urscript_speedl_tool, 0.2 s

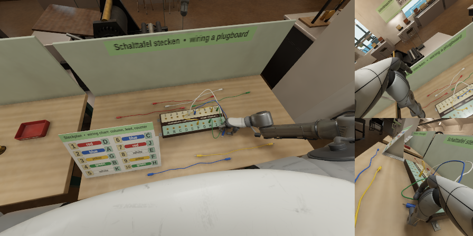R 302 782 356, -24 96 -12, -92 -19 35, 13, tips 16 30 122, 18 71 124, 7 47 80, -11 43 71. L 12 137 440, 0 100 0, 18 0 -98, 73, tips 9 10 133, 16 -112 134, 6 -47 80, -11 -44 71. Base. Head -10 59. Camera 1610, 0 86 51, 100 0 0

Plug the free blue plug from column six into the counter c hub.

speedl(in_tool([-0.017, -0.001, 0.038, -0.04, -0.09, -0.02]), a=5) # right
rq_move(224) # right
set_thumb([0.000, 0.000, 0.000]) # right
set_index([0.000, 0.000, 0.000]) # right
set_middle([0.000, 0.000, 0.000]) # right
set_ring([0.000, 0.000, 0.000]) # right
speedl(in_tool([0.000, -0.003, 0.001, 0.00, 0.00, 0.00]), a=5) # left
rq_move(73) # left
set_thumb([0.000, 0.000, 0.000]) # left
set_index([0.000, 0.000, 0.000]) # left
set_middle([0.000, 0.000, 0.000]) # left
set_ring([0.000, 0.000, 0.000]) # left
set_base([0.000, 0.000, 0.00])
set_head([0.00, 0.00])
